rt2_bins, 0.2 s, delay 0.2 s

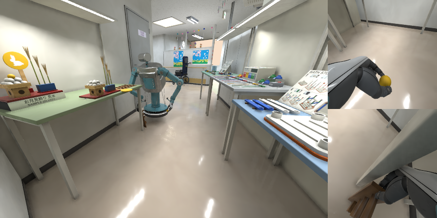R 415 -54 321, -28 7 -96, 93 -22 -29, 6, tips 14 33 124, 21 53 126, 3 55 126. L 243 345 328, 26 -51 -82, -70 -68 20, 19, tips 16 -24 124, 15 -70 125, 6 -45 63. Base. Camera 1841 1013 1036, -85 -39 -37, -41 91 -1

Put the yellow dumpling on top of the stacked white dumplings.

0 132 128 128 128 128 128 255 128 128 128 128 128 128 128 128 128 128 128 128 128 128 128 246 128 128 128 128 128 128 128 128 128 128 128 128
